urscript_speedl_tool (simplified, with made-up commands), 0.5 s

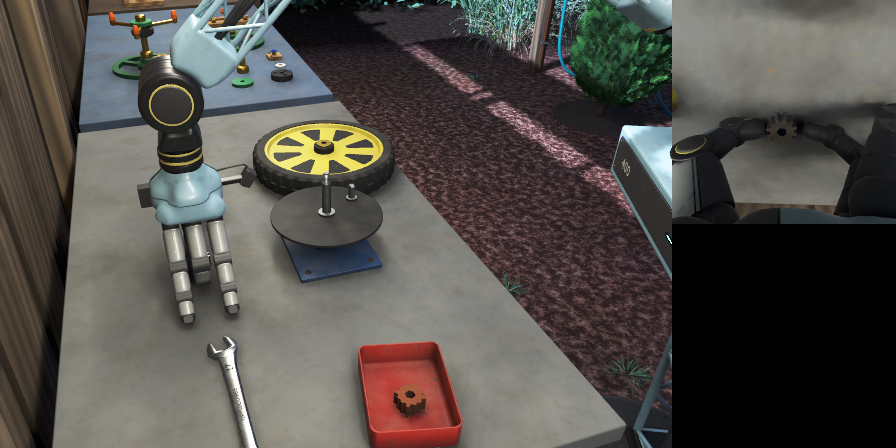R -214 560 746, 0 100 0, 32 0 -95, 46, tips 0 -36 157, 30 123 159, 0 34 159, -30 122 159. Camera 563, 0 54 84, 100 0 0

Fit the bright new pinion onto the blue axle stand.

speedl(in_tool([-0.001, 0.000, 0.000, 0.00, 0.00, 0.00]), a=5)
rq_move(194)
set_thumb([0.000, 0.012, 0.000])
set_index([0.000, 0.000, 0.000])
set_middle([0.000, -0.013, -0.001])
set_ring([0.000, 0.000, 0.000])
